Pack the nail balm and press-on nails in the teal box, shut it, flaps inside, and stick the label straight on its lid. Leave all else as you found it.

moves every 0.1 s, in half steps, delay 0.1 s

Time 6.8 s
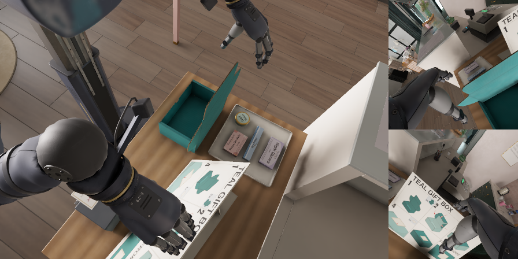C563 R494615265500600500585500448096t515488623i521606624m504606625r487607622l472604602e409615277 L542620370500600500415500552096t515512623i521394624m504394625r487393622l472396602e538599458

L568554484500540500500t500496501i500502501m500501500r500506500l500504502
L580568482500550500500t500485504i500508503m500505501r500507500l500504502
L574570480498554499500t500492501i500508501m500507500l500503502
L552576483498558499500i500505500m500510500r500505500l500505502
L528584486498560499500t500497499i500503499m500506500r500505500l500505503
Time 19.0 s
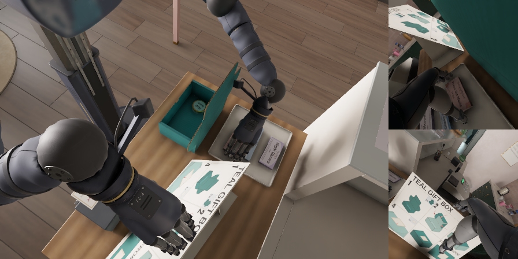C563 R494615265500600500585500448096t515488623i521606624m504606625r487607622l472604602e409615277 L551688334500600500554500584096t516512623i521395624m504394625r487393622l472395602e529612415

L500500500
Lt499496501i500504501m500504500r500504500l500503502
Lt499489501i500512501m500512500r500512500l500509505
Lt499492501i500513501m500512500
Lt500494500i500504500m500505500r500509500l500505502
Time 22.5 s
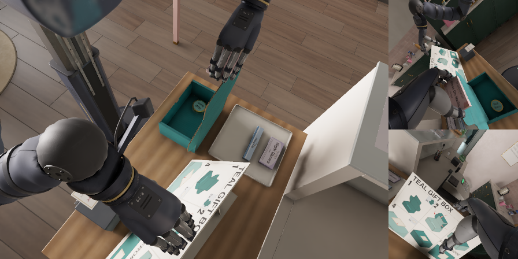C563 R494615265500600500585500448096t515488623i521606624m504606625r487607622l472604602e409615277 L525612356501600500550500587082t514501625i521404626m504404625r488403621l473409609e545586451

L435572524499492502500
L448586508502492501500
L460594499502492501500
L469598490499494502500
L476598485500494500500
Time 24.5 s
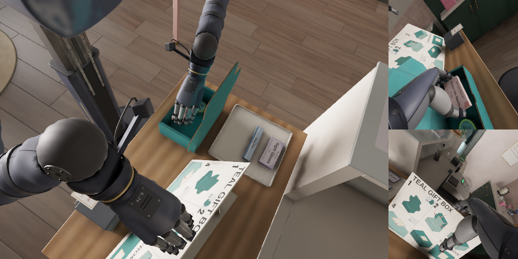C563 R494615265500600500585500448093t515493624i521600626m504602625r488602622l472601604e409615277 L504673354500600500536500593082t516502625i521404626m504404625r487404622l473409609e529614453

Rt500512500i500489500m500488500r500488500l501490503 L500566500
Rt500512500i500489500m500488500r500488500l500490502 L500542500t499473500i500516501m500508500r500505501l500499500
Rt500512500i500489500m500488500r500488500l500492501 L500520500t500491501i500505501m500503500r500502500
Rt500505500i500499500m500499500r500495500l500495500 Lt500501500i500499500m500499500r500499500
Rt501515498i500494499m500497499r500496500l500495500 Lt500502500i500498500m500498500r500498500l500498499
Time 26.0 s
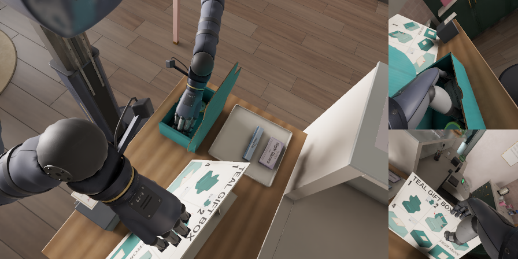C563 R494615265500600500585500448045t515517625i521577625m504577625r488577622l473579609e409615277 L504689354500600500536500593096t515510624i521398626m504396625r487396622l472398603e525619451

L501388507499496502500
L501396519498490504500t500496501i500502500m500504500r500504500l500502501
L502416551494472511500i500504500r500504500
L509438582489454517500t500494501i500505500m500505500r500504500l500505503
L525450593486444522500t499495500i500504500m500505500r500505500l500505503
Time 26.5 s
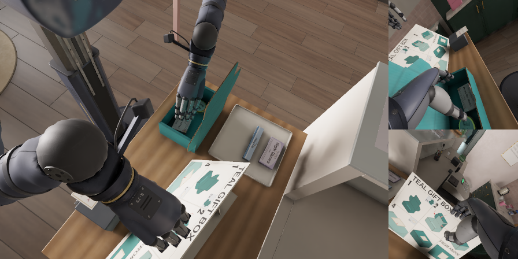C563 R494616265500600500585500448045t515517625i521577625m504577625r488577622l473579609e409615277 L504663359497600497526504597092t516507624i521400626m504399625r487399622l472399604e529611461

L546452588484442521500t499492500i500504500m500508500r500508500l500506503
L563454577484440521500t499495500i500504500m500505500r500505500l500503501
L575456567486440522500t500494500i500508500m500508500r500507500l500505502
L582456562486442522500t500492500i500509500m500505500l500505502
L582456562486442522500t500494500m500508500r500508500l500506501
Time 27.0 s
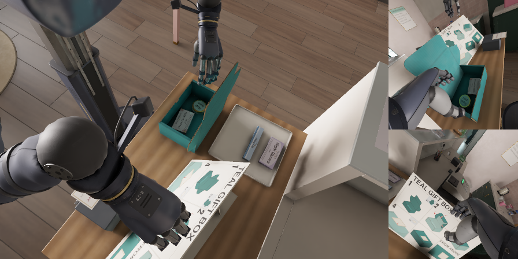C563 R494615265500600500585500448045t515517625i521577625m504577625r488577622l473579609e409615277 L517650380484596478471517594075t515498625i521408626m504408625r487407622l473408608e519594493

L582456562485442519500t500491500i500504500r500505500
L583456560485444519500t500491500i500507500m500508500r500508500l500507500
L588456552487446520500t500491500i500504500m500505500r500505500l500504500
L592460540487448520500t500491500i500507500m500508500r500508500l500508500
L600464526488452518500t500498500i500505500l500504500
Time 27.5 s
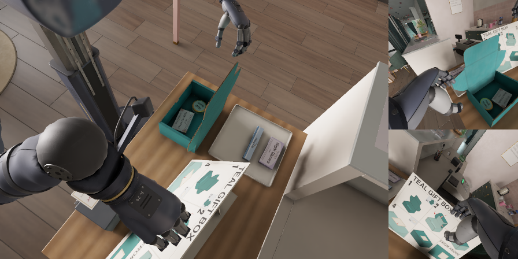C563 R494615266500600500585500448045t515517625i521577625m504577625r488577622l473579609e409615277 L539637396484589456425518564051t515485625i521419626m504419625r487418622l473418609e514569505

L602468518490456515500t500497500i500505500m500505500r500505500l500504500
L592472510491464513500t500496500i500506500m500505500r500505500l500504500
L573478507493472510500i500506500m500505500r500505500
L548486503494480506500t500496499i500503500m500502500r500504500l500504500
L527492501t501486497i500508499m500505499
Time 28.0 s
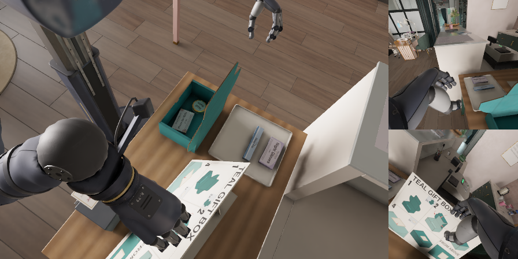C563 R494615265500600500585500448045t515517625i521577625m504577625r488577622l473579609e409615277 L564629400491582444405511531036t515479625i521427626m504427625r487427622l473425609e514568504

L510496498500496500500t500499500i500501500m500502500r500501500
L503498499m500501500
hold
Lt500503500
B499500499
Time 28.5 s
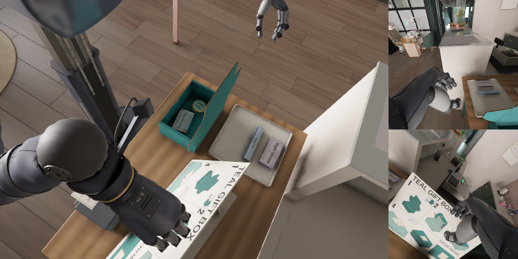C563 R494615265500600500585500448045t515517625i521577625m504577625r488577622l473579609e409615277 L568628400493581442404510526031t515476625i521430626m504430625r487429622l473427609e514570504

B492500494
B478500484
B463501473
R486494506 L486492504 B452502465
B445502461
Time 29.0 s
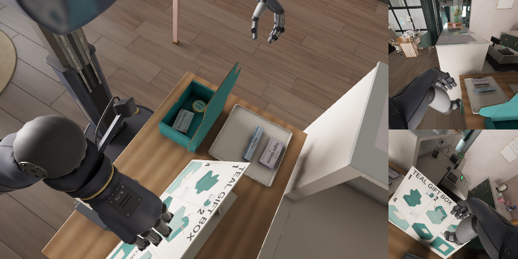C563 R483616266499600500583501444045t515517625i521577625m504577625r488577622l473579609e396615283 L562629397490582443405509530032t515477624i521430626m504430625r487429622l473427609e512570505

R491496504 B443502461
B447502463
B456501468
B469501478
B485500489
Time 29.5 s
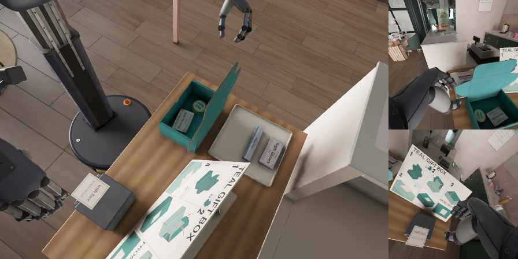C563 R436615278500600500574500432045t515517625i521577625m504577625r488577622l473579609e353615306 L534627396482581445411510544032t515477624i521430626m504430625r487429622l473427609e502570508

R508504493 L506504497
hold
hold
hold
hold
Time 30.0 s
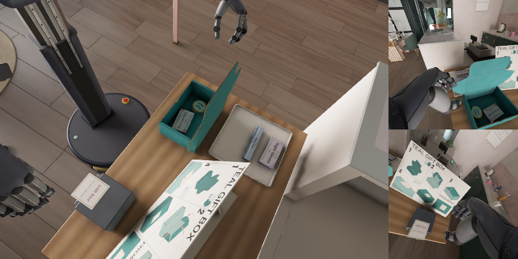C563 R434616277500600500573500431045t515517625i521577625m504576625r488577622l473579609e353615307 L534628395481582445411510545032t515477624i521430626m504430625r487429622l473427609e502569508

hold
R500500500
hold
hold
R540510519506498492500t500501500i500499500m500499500r500499500l500499500 L537516477
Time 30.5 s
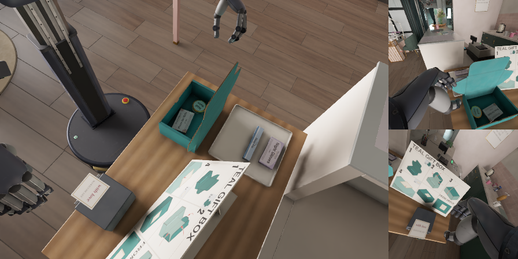C563 R434615278500600500573500431045t515517625i521577625m504576625r488577622l473579609e353615307 L533628395481581445411510545032t515477624i521430626m504430625r487429622l473427609e502569508

R579522535514494482500i500500501m500501500r500498500l500498500 L571530456
R598528541518492480500t500506499i500498500m500499500 L577534448
R602528538519492481500t500503500i500497500m500498500r500498500l500498500 L569530455500502500500
R597528538518494480500t500507499i500496499m500498500 L544520469
R592528540516494479500t500500501i500498500m500498500r500498500l500498500 L519508485
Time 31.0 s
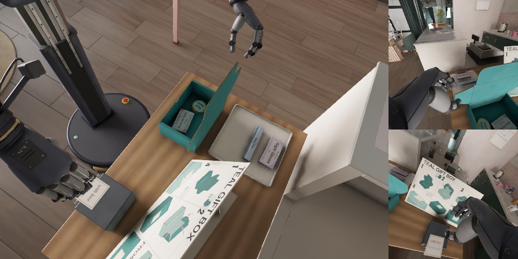C563 R453621286512598513576499435040t515521624i521575625m504576625r488575622l473577609e365621311 L548634385480581445412509546032t515477624i521430626m504430625r487429622l473427609e505589497

R590526544516494479500t500503500i500498500 L504500497
R593526543517494482500t500507499i500495500m500498500r500498500l500498500
R596528542517494482500t500499500i500499500 L500500500
R598528541514494482500t500498500i500499500m500498500r500498500l500498500
R596530540514494482500i500501500
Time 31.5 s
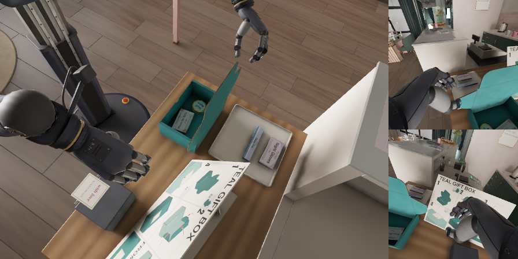C563 R479628298528592529579495439030t515526624i521570625m504573625r488573622l472575609e380626320 L550635384481581445412510546032t515477624i521430626m504430625r487429622l473427609e506592495

R593528538514496482500t500499500m500498500e548502525
R582524537511496483500t500504499i500498500m500501500r500499500l500499500e534490504
R568520530509496487500t500501500i500499500m500499500e522484489
R543514516507498490500t500504500i500498500e511486488
R521508507t500498500i500501500e503492490
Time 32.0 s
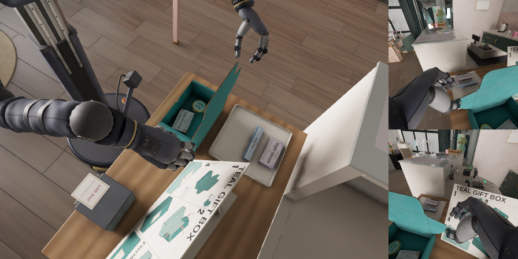C563 R503634309538583541582491443031t515525624i521570625m504572625r488571622l472573609e392625323 L550635383481581445412510546032t515477624i521430626m504430625r487429622l473427609e506592495

R506502501e498496495
Rt500498500
hold
R500500500
R502504501t500502500i500498500m500498500r500498500l500498500 L499504497i500501500r500502500l500502500
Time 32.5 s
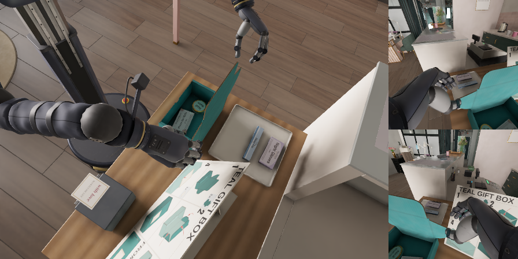C563 R506635310540582542581490443032t515523624i521570625m504571625r488571622l472573609e393624322 L550635383481581445412510546032t515477624i521430626m504430625r487429622l473427609e506592495

R508520511t500503500m500499500 L492518489t500495499i500504499m500501499
R511536522i500497500m500498500r500497500l500497500e499506506 L485536481t500497500i500504500m500503500r500504500l500503500
R513540527t500501500i500499500m500501500r500497500l500496500e495500497 L484542475i500502500m500501500r500504500l500504500
R513538523t500505499i500497499m500499500r500495500l500495500e497498494 L485538476t501495499i500503499m500502500r500505500l500505500
R512534520t500503500i500495500m500496500r500495500l500495500e501502503 L486534479t500496500i500504500m500505500r500505500l500505500
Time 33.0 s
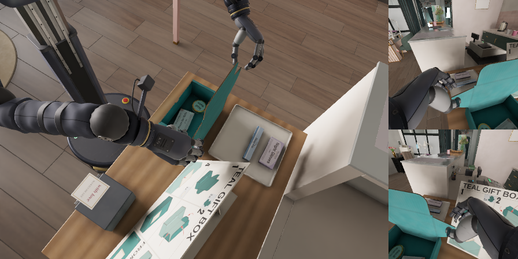C563 R508642314539582542581490443027t515526624i521568625m504569625r488568622l472570609e393624323 L548641380481581445412510546026t515474624i521433625m504432625r487433622l473430609e505597492

R509530516i500496500r500495500l500495500 L489530483i500504500r500505500l500505500
R506516510t500502501m500496501r500495500l500495500 L494516490r500505500l500506500
Rt500503500i500496500m500496500r500495500l500495500 Lt500497500i500505500m500505500r500505500l500506500
R500500500t500503500i500496500m500495500r500495500l500495500 L500500500t500497500m500505500r500506500l500506500
Rt500504500i500496500m500495500r500495500l500495500 Lt500496500i500505500m500505500r500506500l500506500
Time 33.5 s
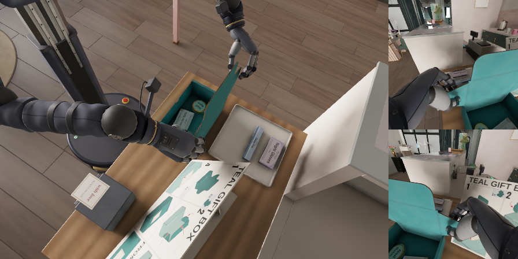C563 R511647318540582542581490443018t515530624i521563625m504564625r488560622l472562609e393625324 L546648376481581445412510546017t515470624i521438625m504437625r487440622l472439610e504602488

Ri500496500m500495500r500495500l500495500 Lt500497500i500505500m500505500r500506500l500506500
Rt500504500i500496500m500495500r500494500l500495500 Lt500496500i500505500m500505500r500505500l500505500
Rt500504500i500496500m500495500l501496500 Lt500496500i500505500m500505500
Rt499504500i500495500m500495500 Lt500496500i500505500m500505500
Rt499504500i500495500m500495500 Lt499500500i500502500m499500500l500502500
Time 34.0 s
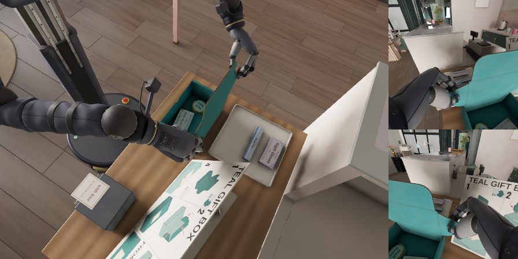C563 R511648318540582542581490443006t516535624i521556625m504556625r488552622l472554609e393625324 L546648376481581445412510546004t515464624i521446626m504445625r487448622l472447610e504602488

Rt500499500i500495500m500496500 Lt500495498i500502498m500500499r500502499
Rt500505498i500499499m500500499r500498499l500498500 Lt501490496i499504497m500501498r501503499
Rt501511496i500497498m500499498 Lt502486495i499506497m501503498
Rt501516494i500496497m500499498r500497499 Lt501488496m500502499
R497500501500504500500t501513496m500498499 L497498501500496500500
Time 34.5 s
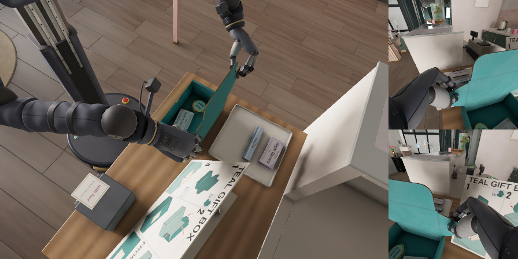C563 R511648318540582542581490443000t515537624i521553625m504553625r487552622l473552609e393625324 L546648376481581445412510546000t515462623i521448625m504447624r488449622l472449610e504602488

R493500505502520501500i499494498m500497499e491512513 L490498502501480503500
R489498512504538502500r501496498e485518519 L482500504501462503500i500507497m500502499
R486500518504546502500e487518520 L479500505501454503500r500503498l501501500
R486500518504548502500e494516520 L479498505500452504500
R490500519504548502500e506516528 L478500499500452504500e463560467
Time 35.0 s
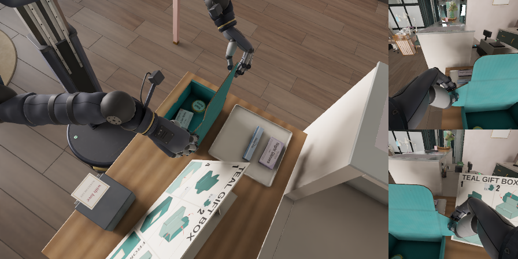C563 R509648319547581533566492426000t515539624i521552625m504553625r487552622l473551609e391628327 L544648377492582443403508525000t515462623i521448625m504447624r488448622l472449610e498611488

R492500523504548502500e516518542 L477500497500450504500i499505498e464558456
R494500528505548503500e524512540 L474500493500450504500
R494502533505548503500e530508541 L469500490499452506500
R500502538508542502500 L464500483498460508500
R506502544508534502500 L462500473498466508500
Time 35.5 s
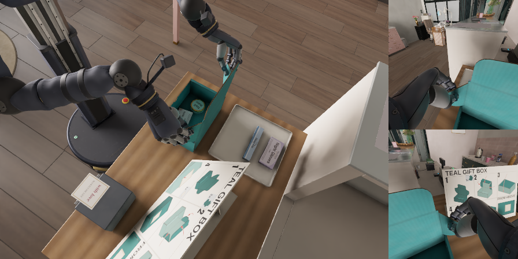C563 R506647324556582513528496404000t515539624i521553625m504553625r488551622l473551609e394631336 L539647377515582444402504480000t515461623i520447625m504447624r487448622l473450610e488626476

R514502546504524500500i500491496r500499500e536498535 L464502465498476504500t502491497i500509497m500503499r500501500
R519502544501514498500t500510496i500491496m500498499e530490512 L469502461497486501500i500509497
R515502531e519492503 L479502471t499492497m500501500
R510502519t496509497e510496503
hold
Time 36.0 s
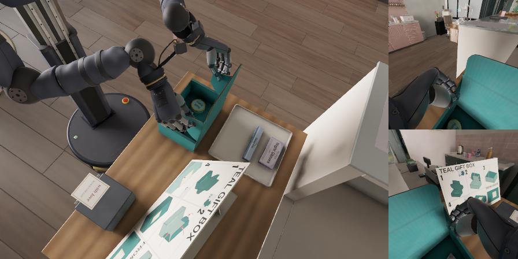C563 R508647331558581502507498400000t519541623i521560627m504551624r488549621l473551609e401631343 L533647372525581447409501459000t519460623i520440627m504450623r487451621l473450610e483633463

Rt494508497 Lt494492497i500514495r500501500
hold
R503506515500496496500 L489508492496506498500
R490514522497496489500 L475516500491506491500
R478522529492494485500t493507497 L464524508490504485500t494493497
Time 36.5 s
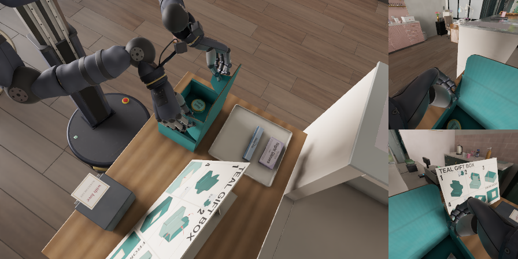C563 R508647332559581501506497400000t519541624i521560627m504551624r488549621l473551609e401631343 L532647372526581447409502459000t519460623i520440627m504449624r487451621l473450610e482633463

R471528532490494481500 L460528511489506483500
R475534530492494482500 L463534510489506483500t493494498
R480538525492494485500 L468540508490506485500e471502541
R482540522491494486500 L471542507490506488500e476500537
R484544521493494487500 L474546506492506489500
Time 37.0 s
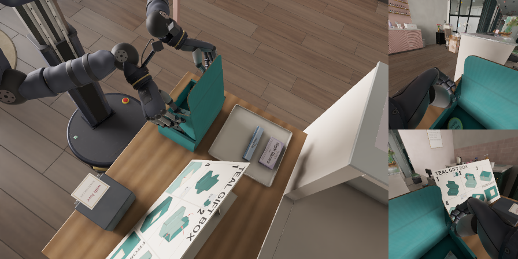C563 R500652336572570494505487401001t517540624i521560626m504551624r488549621l473551609e388638345 L525652377539570439410514458001t517462624i520441626m504449623r487451621l473450610e473635474

R485546519494492490500 L477548506494506490500
R485546519494492490500e469506499 L479546505494508490500
R488544518494492490500t498506498i500492498 L479546505494508490500t498495498i500508498
R492546516495492493500t500501500i500499500 L480548503496508491500t500499500i500501500
R495542513496492495500t501499500i500501500m500501500r500501500l500501500 L483542498498508495500t501501500i500499500m500499500r500499500l500499500
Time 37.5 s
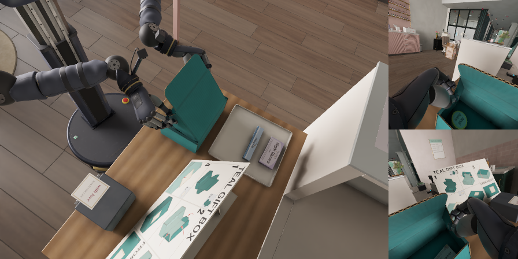C563 R494662339580559491506478403003t515538624i522560627m504551624r488549621l473551609e377641347 L519662381546559433411523459003t514463624i520440627m504449623r487451621l473450610e465635482

R499524511t500498499i500502499m500503500r500503500l500503500 L491526495t501502500i500498499m500497500r500497500l500497500
R502510505t500497499i500502499m500505500r500505500l500505500 L496510495500504500500t500503500i500498499m500495500r500495500l500496500
Rt500494500i500503499m500509501r500508500l500508500 Lt500506500i500497499m500491501r500493500l500492500
Rt500493501i499503499m500510501r499514502l500511500 Li500498499m500490501r500487501l500489500
R502502501i499501499m500508501r500512501l501508500 Lt500504500i501500499r500490500
